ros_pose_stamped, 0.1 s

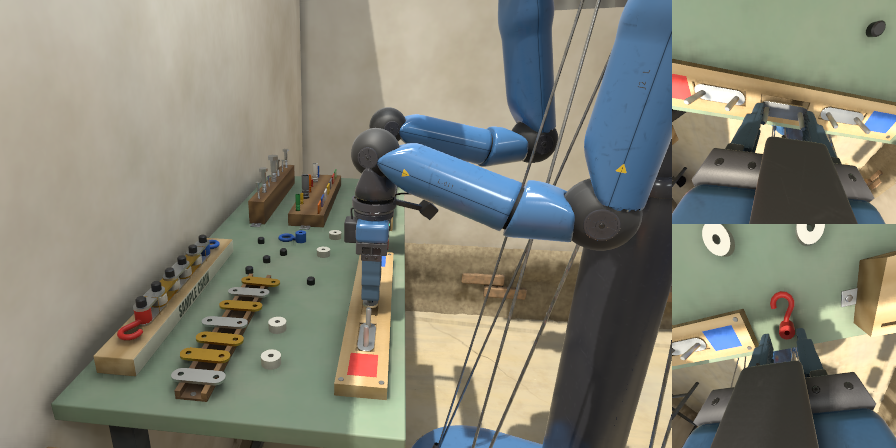R 303 -212 52, 0 1 -100, -28 -96 -1, 36. L 377 49 58, 0 0 -100, -23 -97 0, 57. Base. Camera 522 777 452, -11 -93 -36, -99 11 1
right_pose: {position: {x: 0.3026, y: -0.2122, z: 0.0519}, orientation: {x: -0.990, y: 0.142, z: -0.001, w: 0.005}}
right_gripper: {position: 0.0358}
left_pose: {position: {x: 0.3768, y: 0.0488, z: 0.0582}, orientation: {x: -0.993, y: 0.118, z: 0.002, w: 0.002}}
left_gripper: {position: 0.0568}
base: {forward: 0.0000, left: 0.0000, turn_left: 0.000}

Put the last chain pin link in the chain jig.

right_pose: {position: {x: 0.3017, y: -0.2177, z: 0.0477}, orientation: {x: -0.990, y: 0.142, z: -0.002, w: 0.002}}
left_pose: {position: {x: 0.3768, y: 0.0480, z: 0.0558}, orientation: {x: -0.993, y: 0.118, z: 0.001, w: -0.001}}
left_gripper: {position: 0.0468}
base: {forward: -0.0001, left: 0.0001, turn_left: 0.000}
